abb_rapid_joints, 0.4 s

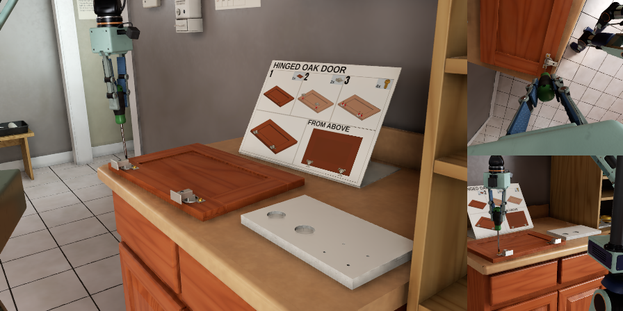R joints -46 36 30 77 -19 72 -70, 271 507 195, 1 -2 -100, -55 -84 1, 31. Torso joints 407. Base. Camera 319 -657 378, 20 93 -29, 98 -22 -3
MoveAbsJ [-46.1,36.0,30.0,77.4,-19.0,72.1,-69.6], vmax, fine, tool0;
g_MoveTo 30.5;
Set_torso [406.6];
Set_base [0.0,0.0,0.0];

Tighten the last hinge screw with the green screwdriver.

MoveAbsJ [-53.0,34.8,18.9,77.0,-12.2,71.1,-20.8], vmax, fine, tool0;
g_MoveTo 22.5;
Set_base [-0.2,0.0,0.0];
